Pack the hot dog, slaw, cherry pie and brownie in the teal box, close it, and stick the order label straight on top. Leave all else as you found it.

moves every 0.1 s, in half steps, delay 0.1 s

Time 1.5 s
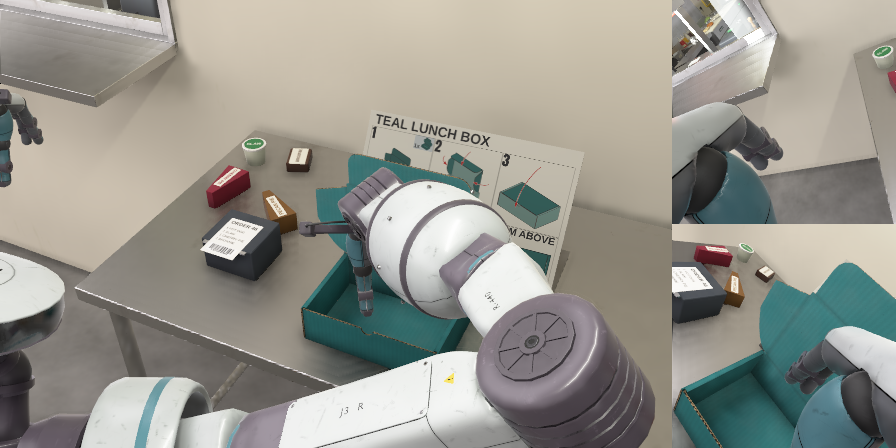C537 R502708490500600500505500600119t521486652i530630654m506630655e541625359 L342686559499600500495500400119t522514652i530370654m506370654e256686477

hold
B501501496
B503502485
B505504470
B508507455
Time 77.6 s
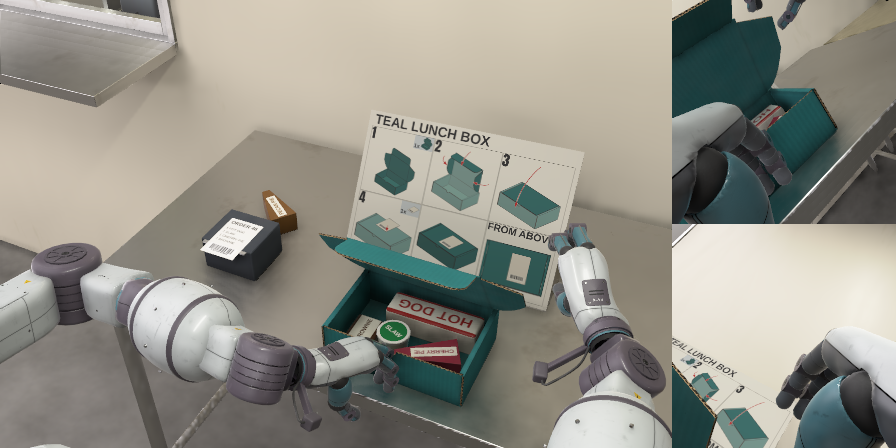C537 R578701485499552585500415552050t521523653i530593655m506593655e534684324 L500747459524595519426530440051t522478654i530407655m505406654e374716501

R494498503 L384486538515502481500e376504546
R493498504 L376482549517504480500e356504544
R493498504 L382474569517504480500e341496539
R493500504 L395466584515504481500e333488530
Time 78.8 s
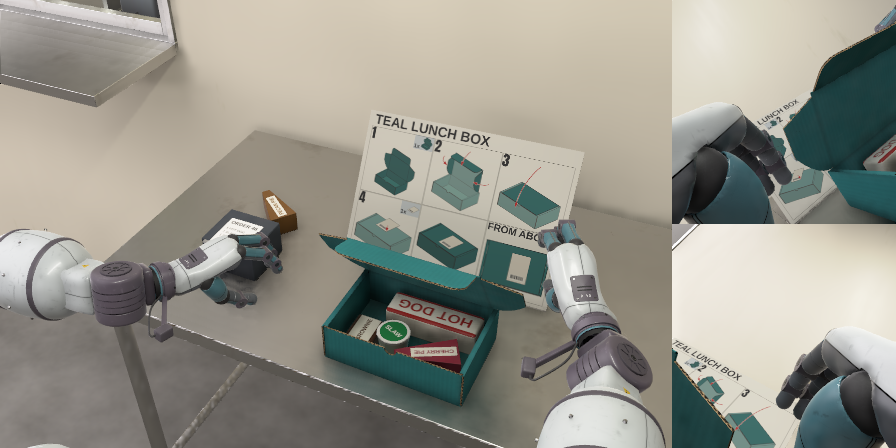C537 R574701487499552585500415552050t521523653i530593655m506593655e534683325 L456722510556573539440568458050t522478654i530407655m505407655e300708514

L584444586514502480500e557516508
R497502503501498499500 L597450573513502479500e578526506
R497500503 L597458559511502480500e583530504
R496500501500500500500 L587466543511502483500e579532499
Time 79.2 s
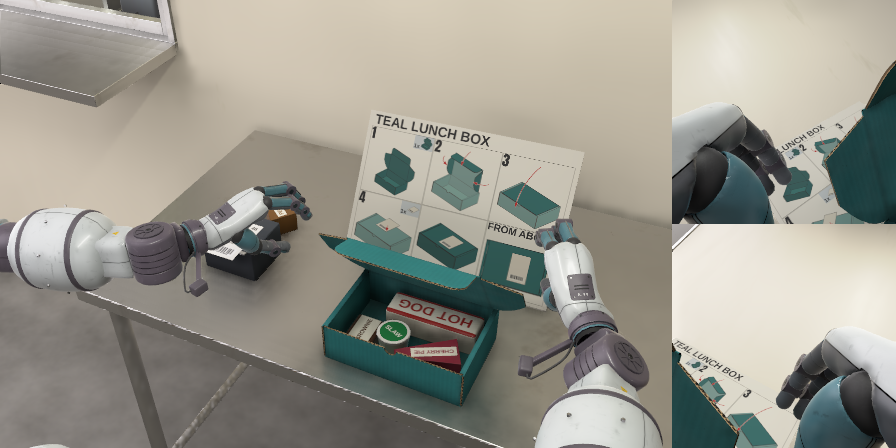C537 R573701488499552585500415552050t521523653i530593655m506593655e535683325 L472710528566562543449579466050t522478654i530407655m505407655e309709515

R496500501 L568476528510502487500e564528498
L548484517507502490500e548522497
L527492507
hold
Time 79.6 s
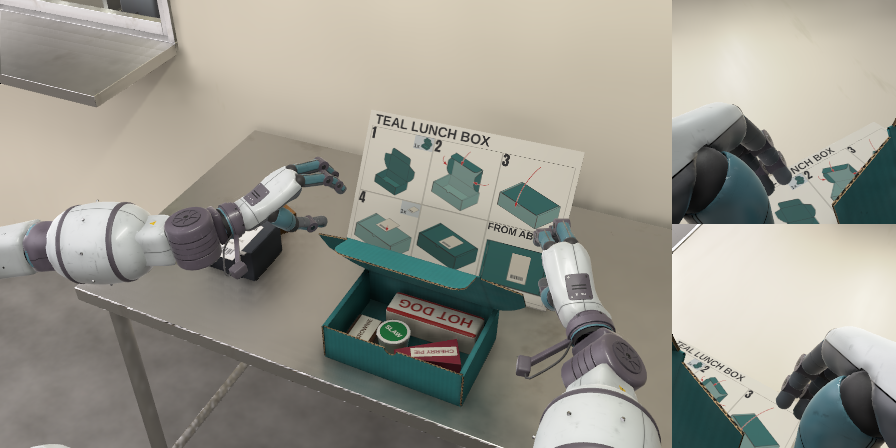C537 R572702489499552585500415552050t521523653i530593655m506593655e535683325 L487704535571553546455585472050t522478654i530407655m505407655e322713515

hold
hold
hold
R490500507 L513500493
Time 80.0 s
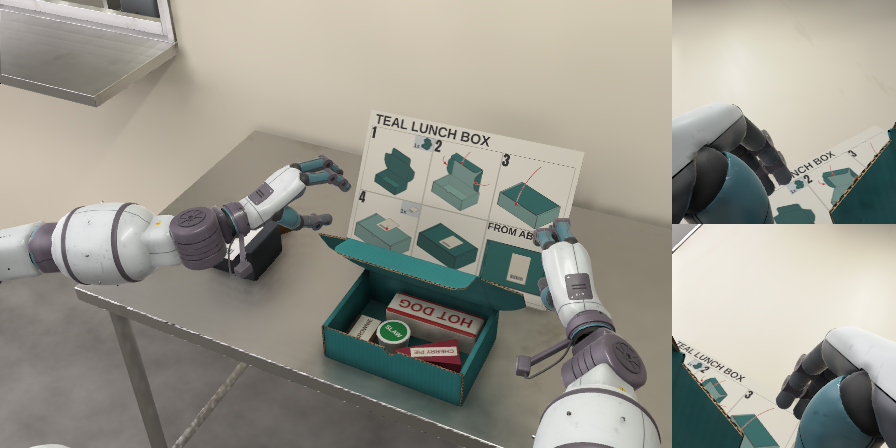C537 R572701489499552585500415552050t521523653i530593655m506593655e535683325 L488703536572552546456585472050t522478654i530407655m505407655e323714515

R480500511500498500500 L524502484500498500500
R477504506 L520506477
R479510493501500499500 L507510476501498499500
R479512479507500496500 L494512472507500496500e496528493
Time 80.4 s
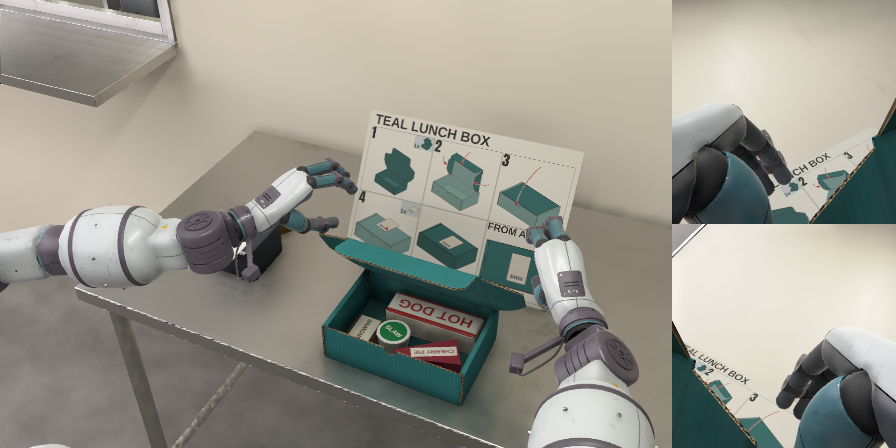C537 R569702490498552585499415552050t521523653i530593655m506593655e534684325 L491704532572552547456585472050t522478654i530407655m505407655e327716514

R480514469515500493500 L486514466514500491500e490542490
R478520462523498489500 L480520463523500489500e484564485
R480526461527498487500 L480524461528500486500e483580478
R481522465527500487500 L483524463525500486500e486576475
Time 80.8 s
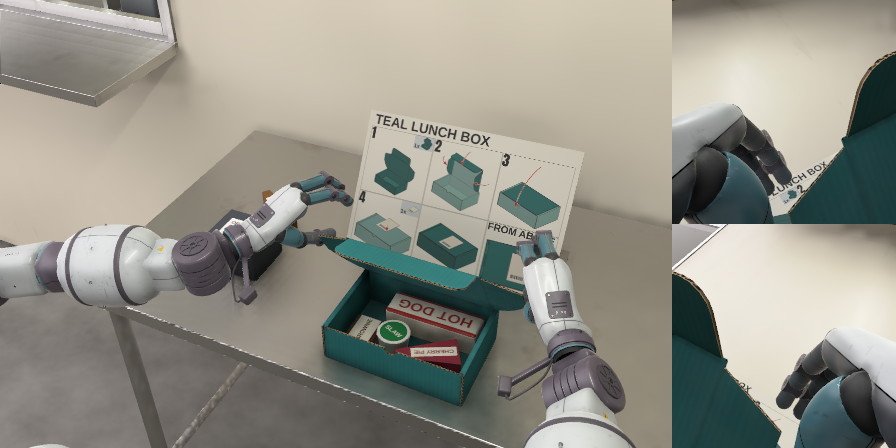C537 R565704484501544590495410544050t521523653i530593655m506593655e533694319 L489706526574544551461590480050t522478654i530407655m505407655e325723512

R484518473523500489500 L486520472521500487500e489564477
R490512485 L493512485513500493500
R497506494504498499500t501500500 L499506496506500497500
L500500500t500500499
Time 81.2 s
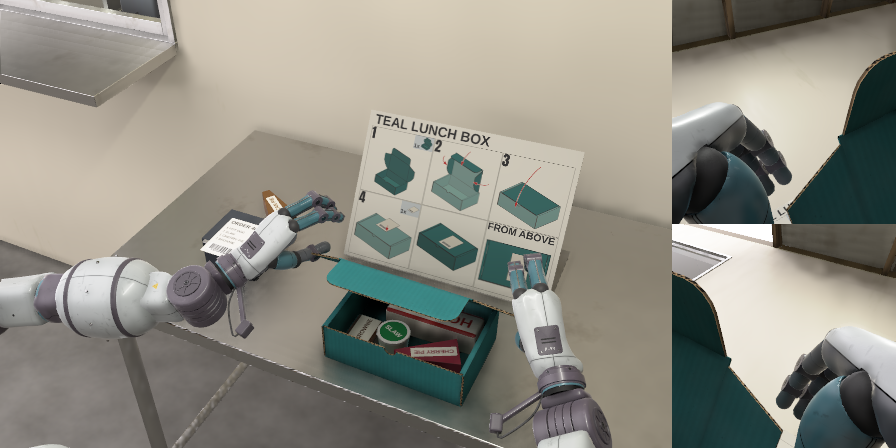C537 R562707479504530595487405530050t521523653i530593655m506593655e530704314 L486710521577530556468594493050t521477654i530407655m505407655e323735508

hold
R499500501
R497502503493500504500 L503502500493500501500
R497502506486502509500t502499500 L507504499486498506500
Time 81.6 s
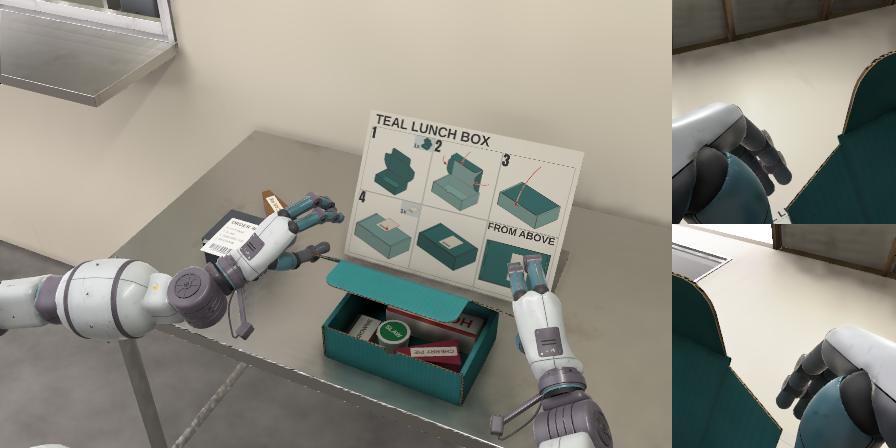C537 R562708479503530595488405530050t521523653i530593655m506593655e531704314 L486710521577530556468595494049t521477653i530407655m505407655e323735508

R500502506482510513500 L509502503480490509500
R501500507480520514500 L509500506476482510500t502501501
R503500508480522514500 L509500506476478507500e538476507
R503500508483520514500 L507500504479480507500t504500501
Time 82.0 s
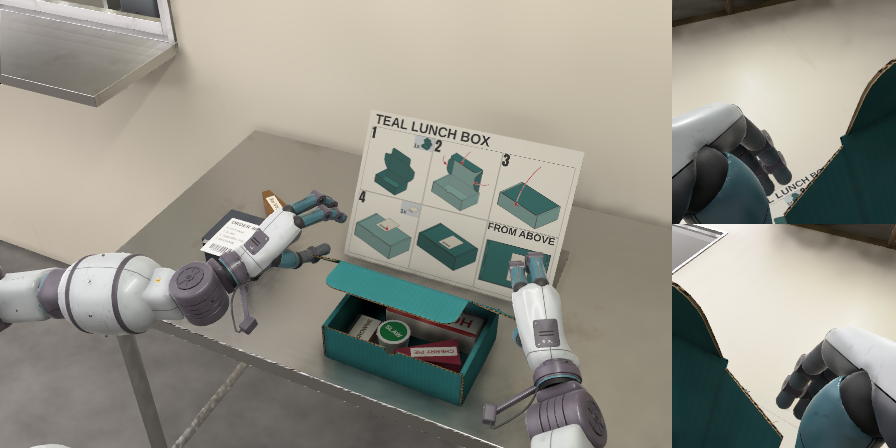C537 R562708480507541591497409541051t520522653i530593655m506593655e530706312 L487711522572540557464591480050t519478653i530407655m505407655e326732510

R501500507485518513500t504501501 L507500504480482506500
R500500506486518511500t505501501 L509500503482482507500t506498501
R499500507487516510500 L509500503484484504500
R497500506t507502500 L507500499492490503500t508498500
